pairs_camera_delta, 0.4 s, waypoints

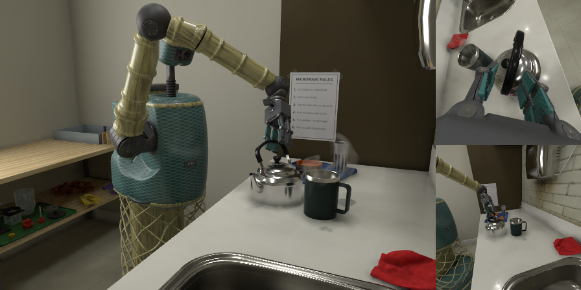R 198 -5 1169, -7 87 -49, -58 37 73, 50. Camera 407, 0 -98 -21

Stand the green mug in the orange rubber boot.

position x=+5 y=-48 z=+14 rotation rx=+0.0 ry=-4.0 rz=+0.6 grip=+11
